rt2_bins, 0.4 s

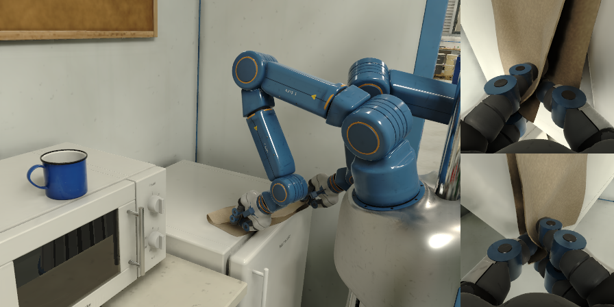R 416 106 877, 67 33 -67, 60 29 75, 0, tips 0 -6 116, 17 8 119, -20 2 117. L 300 375 882, 66 32 -68, -61 -30 -73, 0, tips 0 4 115, 18 -8 120, -18 -6 118. Camera -715 722 1426, 91 -27 -31, -27 -96 5

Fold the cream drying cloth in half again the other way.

0 131 130 132 127 131 131 255 128 128 128 128 128 128 128 128 128 129 129 130 128 130 131 254 128 128 128 128 128 128 128 128 128
